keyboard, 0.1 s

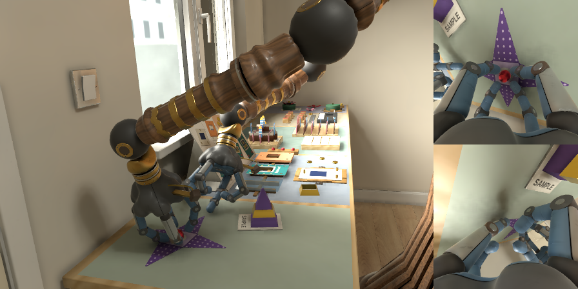R -47 420 952, -30 81 -51, -41 -59 -69, 14, tips 0 0 178, 34 0 132, 0 34 132, -34 0 132. L -130 419 814, 20 92 34, 27 28 -92, 37, tips 0 26 177, 30 0 179, 0 -30 179, -28 0 178. Base. Camera 444, -2 25 97, 100 7 0

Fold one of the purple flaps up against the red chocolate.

R> a2 f1 L> z9 ring -2 0 0
